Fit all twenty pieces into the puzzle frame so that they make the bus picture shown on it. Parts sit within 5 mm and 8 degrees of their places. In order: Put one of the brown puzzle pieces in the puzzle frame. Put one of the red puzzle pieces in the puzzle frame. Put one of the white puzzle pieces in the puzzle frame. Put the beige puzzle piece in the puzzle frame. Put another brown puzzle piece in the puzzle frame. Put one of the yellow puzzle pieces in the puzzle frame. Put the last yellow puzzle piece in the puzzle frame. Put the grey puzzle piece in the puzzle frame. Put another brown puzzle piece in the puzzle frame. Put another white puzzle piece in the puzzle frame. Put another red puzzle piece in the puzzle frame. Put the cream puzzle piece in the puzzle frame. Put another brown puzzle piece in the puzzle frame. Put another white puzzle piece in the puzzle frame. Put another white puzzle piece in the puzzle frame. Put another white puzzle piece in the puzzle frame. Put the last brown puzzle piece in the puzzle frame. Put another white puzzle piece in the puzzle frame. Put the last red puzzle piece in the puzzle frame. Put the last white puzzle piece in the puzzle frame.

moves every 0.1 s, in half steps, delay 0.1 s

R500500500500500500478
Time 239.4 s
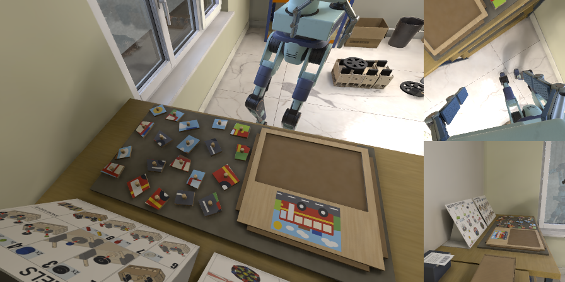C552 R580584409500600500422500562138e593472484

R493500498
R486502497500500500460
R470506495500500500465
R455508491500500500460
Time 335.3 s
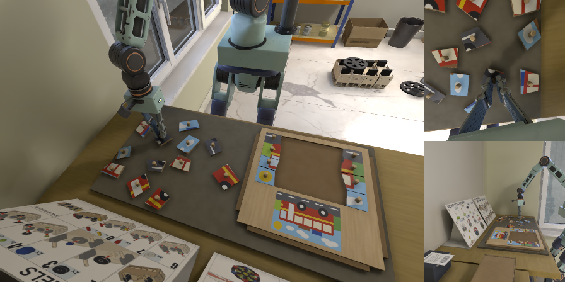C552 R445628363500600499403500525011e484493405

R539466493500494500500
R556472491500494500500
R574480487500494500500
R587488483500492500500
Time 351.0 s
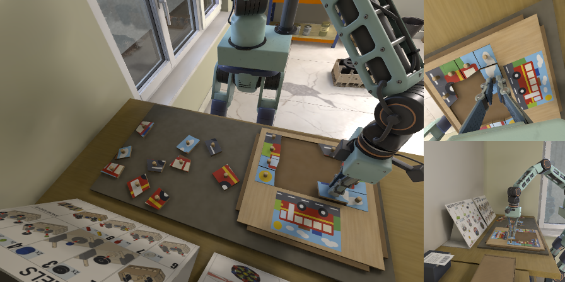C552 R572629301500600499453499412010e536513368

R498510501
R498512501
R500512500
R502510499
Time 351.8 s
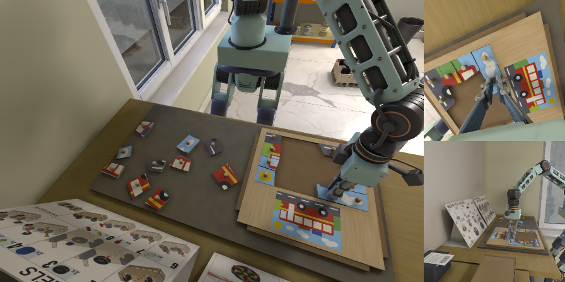C552 R572633301500600499453499412010e537516366

R500500500500500500500
hold
hold
hold
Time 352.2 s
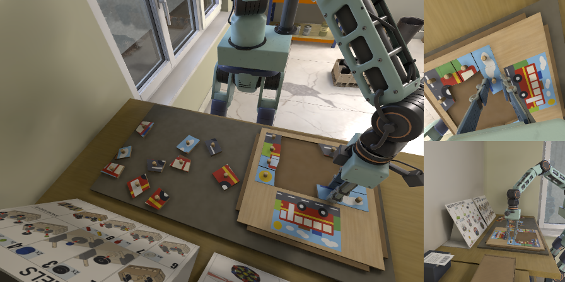C552 R572633301500600499453499412031e537516366

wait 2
R500490500
R497478499
R489468501500502500500
R478464500500506500500
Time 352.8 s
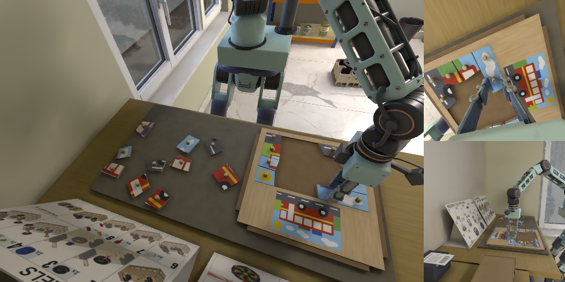C552 R572629301500600499453499412031e536513368

R461468501500512500500
R443474501500514500500
R422482504502516499500
R408488502502516499500
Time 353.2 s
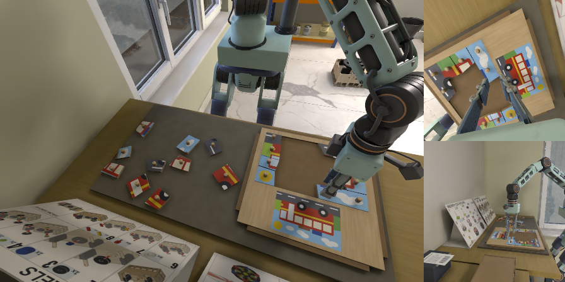C552 R562623301500600499445499416031e530508371

R397494503500516500500
R394500502500516500500
R393500503500516500500
R393500503500516500500
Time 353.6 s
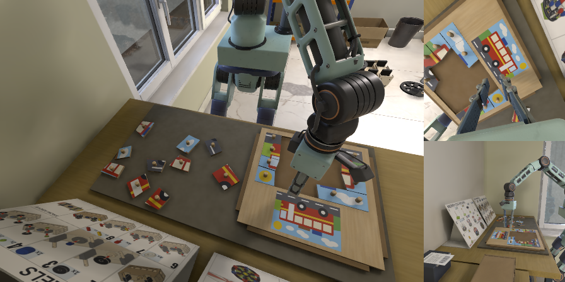C552 R539622302501600499435500424031e518505374

R393500503500516500500
R393502503501516502500
R393502503501516502500
R393500503500516500500
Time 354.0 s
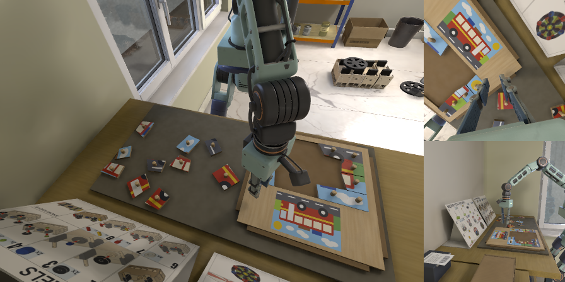C552 R515622302500600499426500432031e508505377

R390500502500516500500
R390502502500516500500
R393502503500516500500
R393500503501516502500
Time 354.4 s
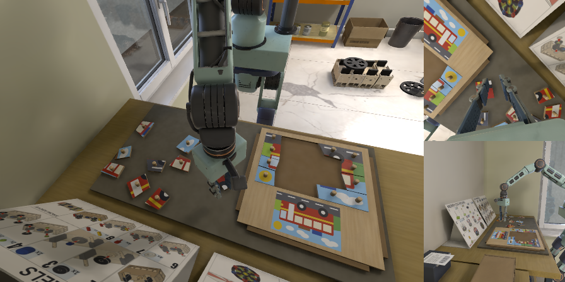C552 R491622303501600499419500442031e498508379

R393500505501516502500
R393500503500516500500
R397500503500514500500
R403502502498516501500
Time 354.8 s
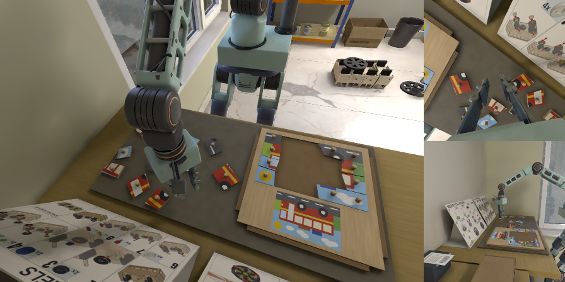C552 R467622304501600500412501452031e489514379

R417506502498516501500
R435510503501514502500
R456512501501512502500
R473514500498508501500
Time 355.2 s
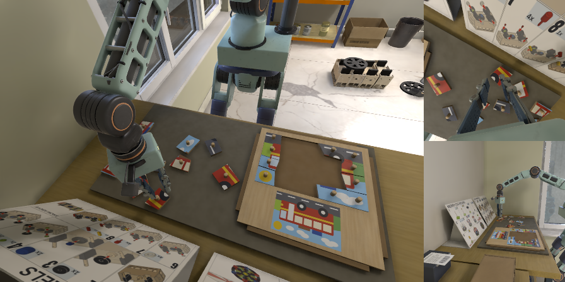C552 R450624304501600500407501463031e483521379

R485510501498504501500
hold
R499502498
hold
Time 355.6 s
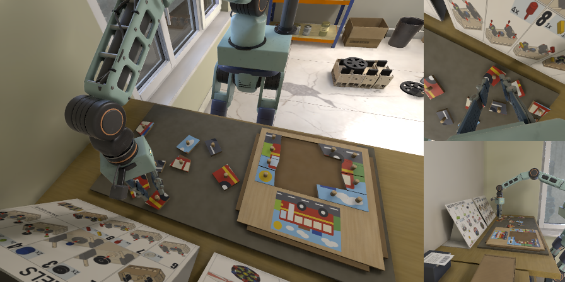C552 R448625304501600499406500465031e482522379

hold
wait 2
R500512500
R501526502
R501534502
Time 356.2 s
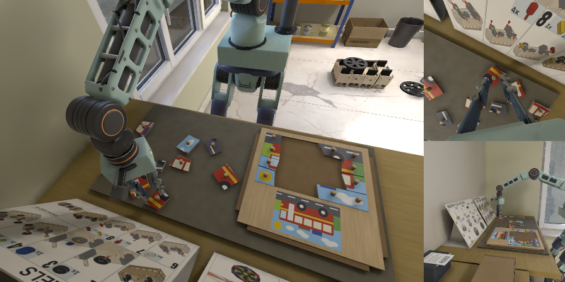C552 R448628305501600499406500465031e482524378

R500530500
R500522500
R500512500
hold
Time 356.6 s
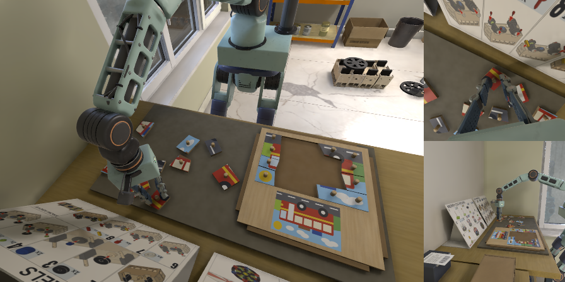C552 R448633305501600499406500465031e481526377

hold
R500500500500500500469
hold
hold
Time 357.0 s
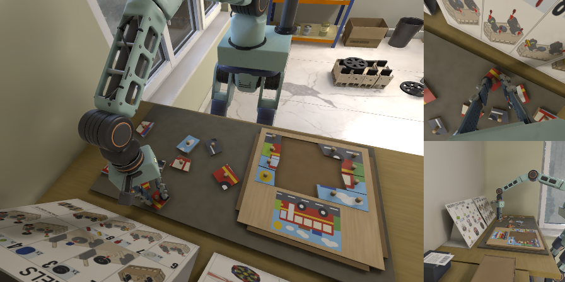C552 R448634305501600499406500465018e481526377

hold
hold
hold
hold
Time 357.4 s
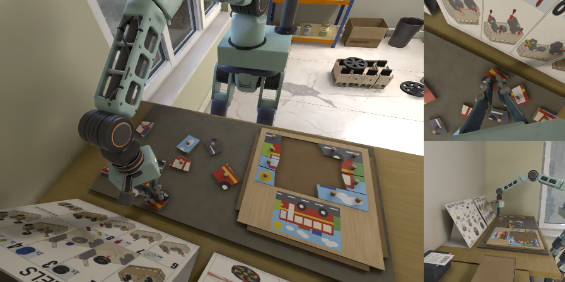C552 R448634305501600499406500465011e481526377

hold
R500488500
R502474499
R510464502
R522464505502498499500
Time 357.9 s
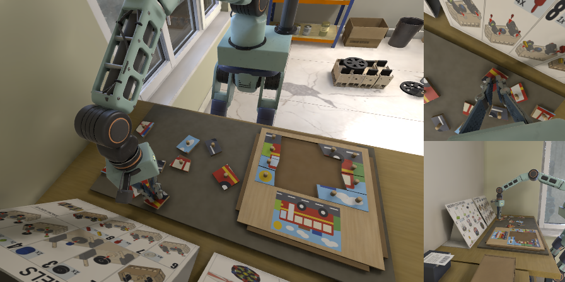C552 R449628305500600499406500465011e482523378

R540466505502496499500
R557472508500496500500
R576480510500494500500e527450514
R591486514502494499500e531452514
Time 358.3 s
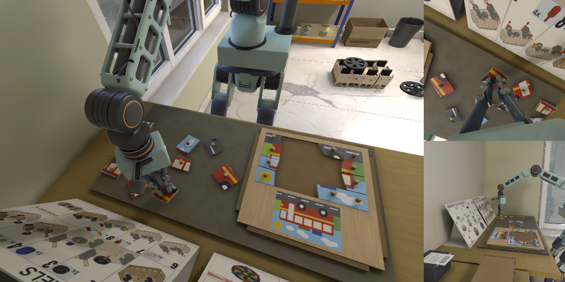C552 R461623306500600499408500462011e487513381

R601494516502494499500
R605498516
R605498516500496500500
R605498516500494500500
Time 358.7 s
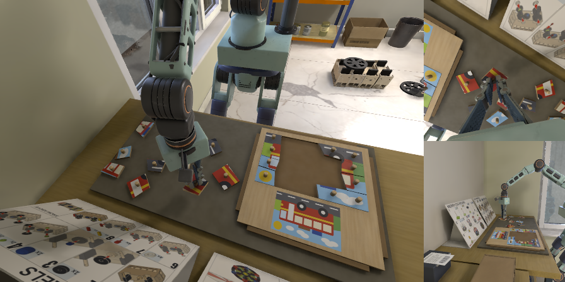C552 R483622310500600499409499459011e497503383

R605500516502494499500
R607500515501494497500
R605500516501494497500
R605500516500494500500
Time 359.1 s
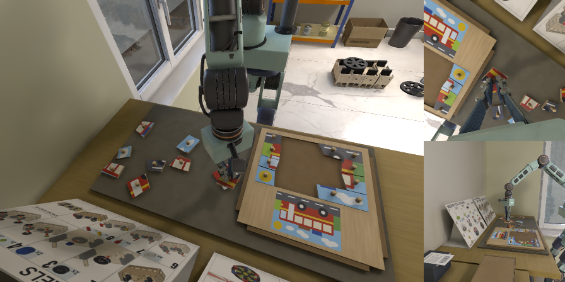C552 R507622313500600499411500454011e507498383

R607500515500496500500
R604498514502496499500
R605498516502494499500
R606500518500494500500
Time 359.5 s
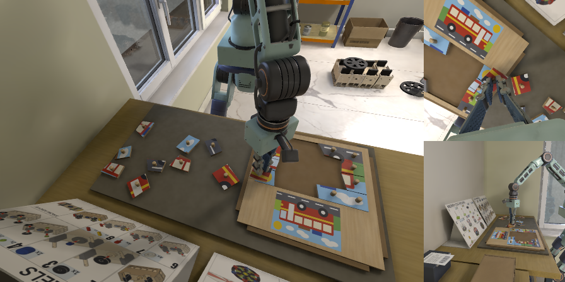C552 R530621317500600500413500451011e519495383

R605500516499494498500
R605500516
R605500516502496499500
R605500516500494500500
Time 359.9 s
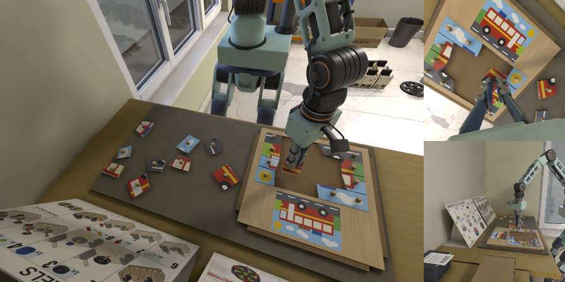C552 R554621320500600499415500448011e530494383

R603504515499494498500
R594508515499494498500
R579516511500494500500
R564520509500496500500
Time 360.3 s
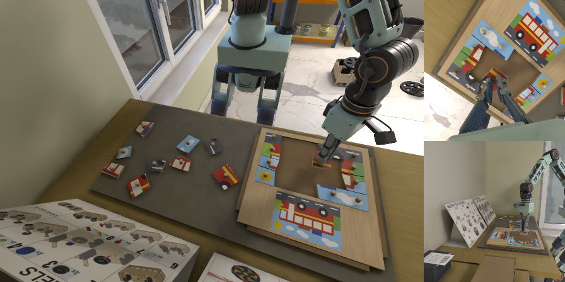C552 R574623323500600499417499444011e540496381

R546524507501496497500
R529522504
R514518502
R504512500
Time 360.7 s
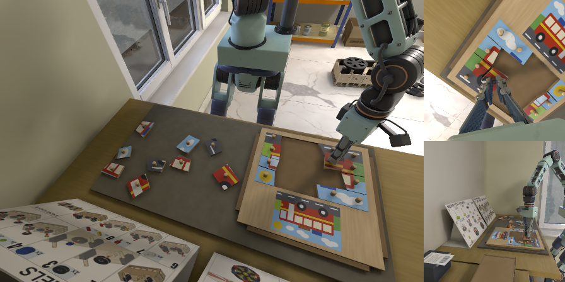C552 R581628324501600500418501442011e544500379

R500508500498500501500
hold
hold
hold
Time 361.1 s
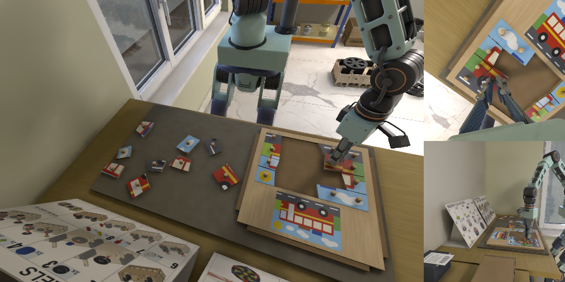C552 R582629324501600499418500442011e545500379

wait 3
R497500499
R497504499
R498508501500498500500
R498510501
R501510502
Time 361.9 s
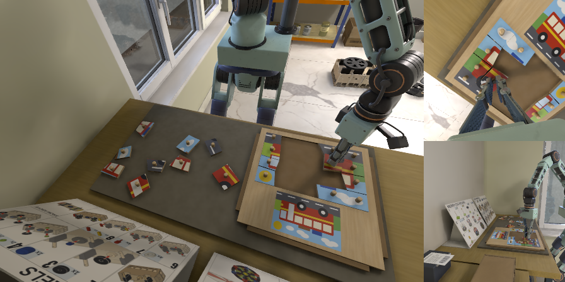C552 R581630324501600499419500442011e545501378

R503510501
R503506501
R504502500
R504500503500500500520
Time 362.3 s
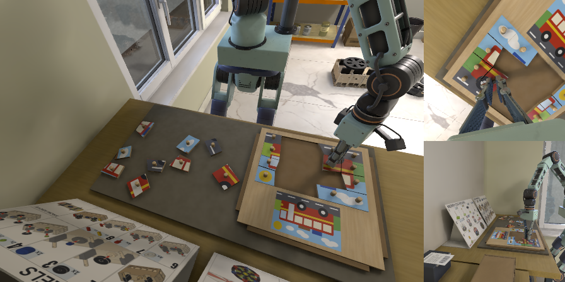C552 R581632325501600499419500442011e545501377

R503500501
hold
hold
hold
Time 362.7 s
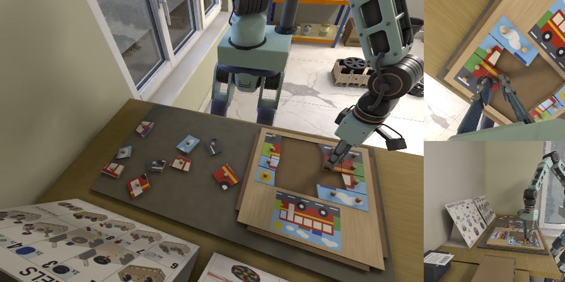C552 R582632325501600499419500442031e546501378

hold
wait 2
R500490500
R498478501
R489470505
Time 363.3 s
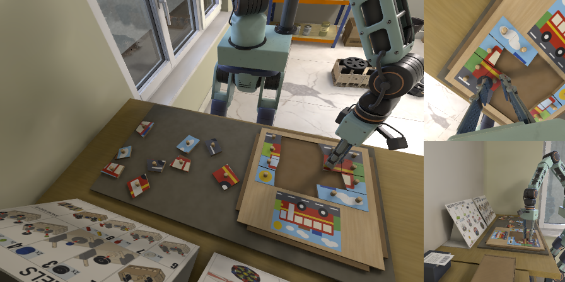C552 R582629325501600499419500442031e545500379

R478470509
R462472514500498500500
R448476516
R431482522502498499500
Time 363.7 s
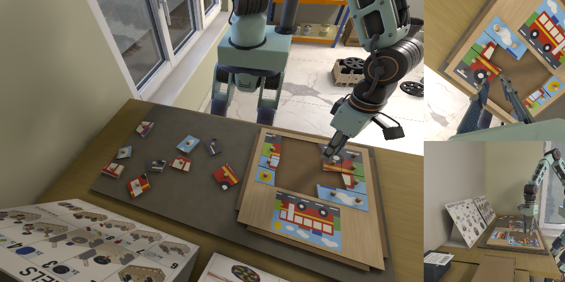C552 R574624327501600498419500441031e540494383

R415490527503498501500
R404496531501496502500
R401500534
R401500534500498500500
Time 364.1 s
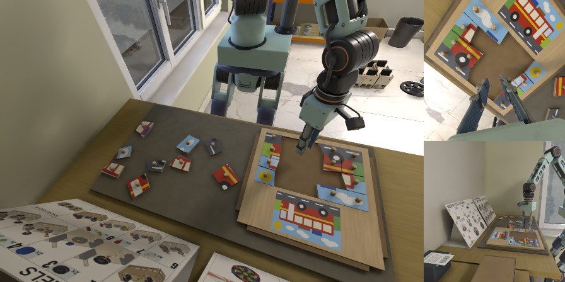C552 R551622335501600499421500439031e529488390

R402500532500498500500
R400500532501498502500
R400500532501498502500
R400502532501498502500
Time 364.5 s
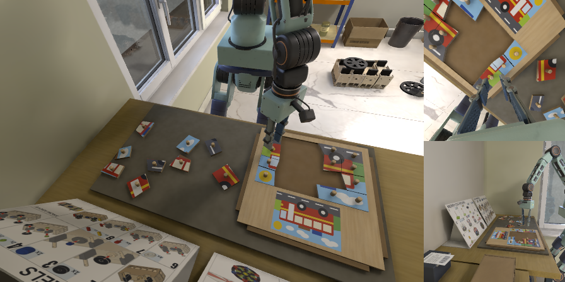C552 R532622342501600499422500438031e519484396

R398502533501498502500
R400500532500496500500
R400500532
R402500532501498502500
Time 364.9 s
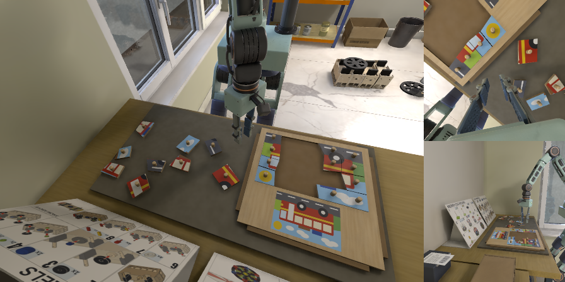C552 R510622349501600498423500436031e509482403

R402500532
R403500533501498502500
R399502535
R398502533500498500500
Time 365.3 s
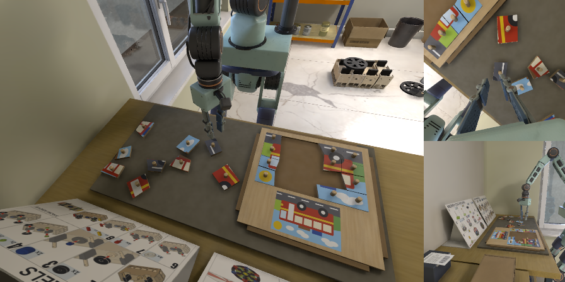C552 R488623357501600499424500435031e500482408

R400500532500496500500
R400500532501496502500
R403502533
R400500532501498502500
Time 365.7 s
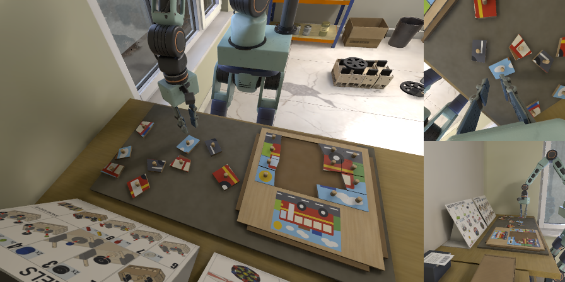C552 R466623364501600499426500433031e490485414

R398500533e452518530
R400502532501498502500e452520530
R400502532e456520523
R406500532498498501500e461520521
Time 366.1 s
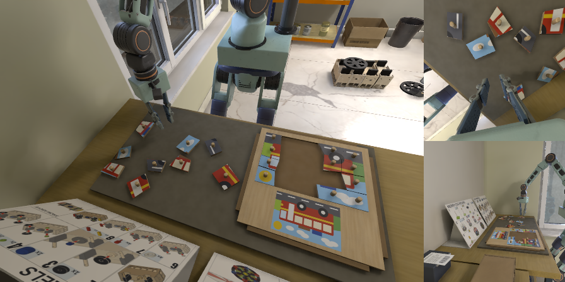C552 R444623371501600500427500432031e479489420

R411502532498496501500e463522520
R425506525e467522514
R438510519501498502500e471522509
R458512514e478518506
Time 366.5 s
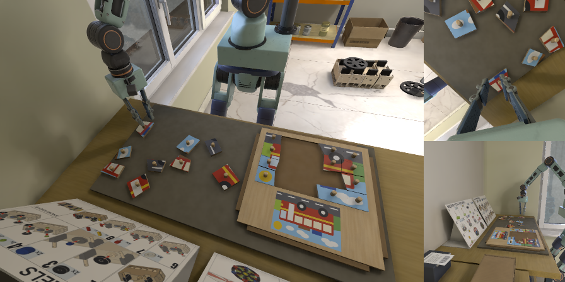C552 R427624377501600499428500430031e471494424

R476512509
R488508503
R496506500
hold
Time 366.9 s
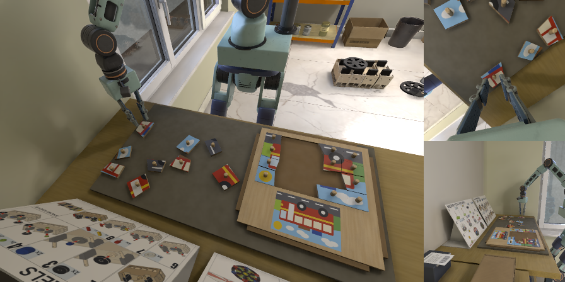C552 R424626378501600499428500430031e469497424

hold
hold
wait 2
R500514500
R500526500
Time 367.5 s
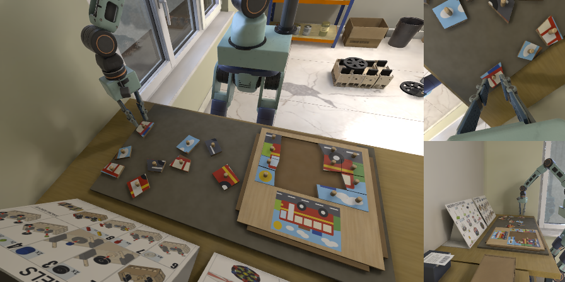C552 R424628378501600499428500430031e468497423

R500532500
R500530500
R500522500
R500512500
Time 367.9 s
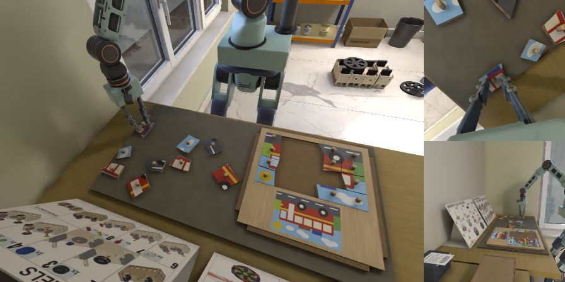C552 R423633378501600499428500430031e466500422

hold
hold
R500500500500500500469
hold
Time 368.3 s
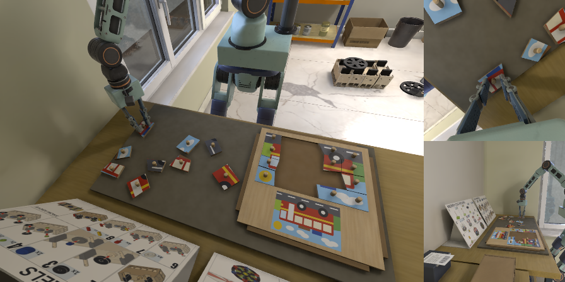C552 R423634378501600499428500430030e466501422

hold
hold
hold
hold
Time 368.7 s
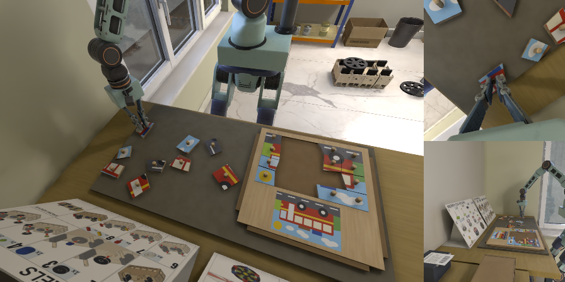C552 R423634378501600499428500430010e466501422

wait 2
R500488500
R502476499
R512468497500504500500
R521464492500508500500
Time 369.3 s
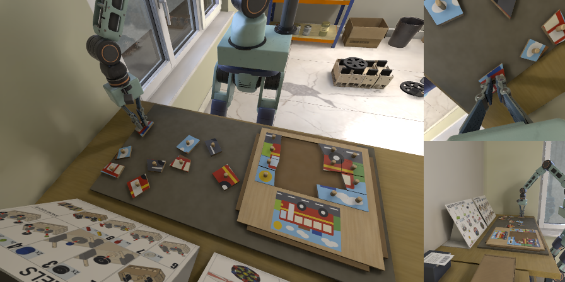C552 R424630378500600499427500431010e468498423

R535466485500514500500
R550472478502522499500
R568482472502524499500
R583488465500524500500
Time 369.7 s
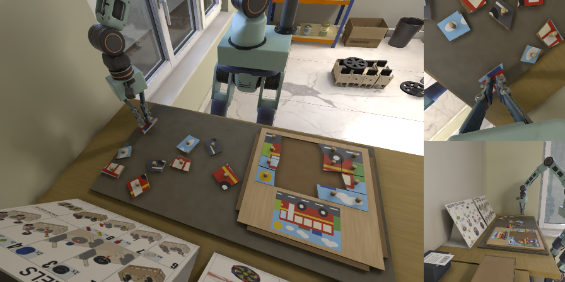C552 R433624374500600499419500441010e476491420

R592492460499524498500
R595496459501522497500
R595500459501522497500
R597500458499524498500
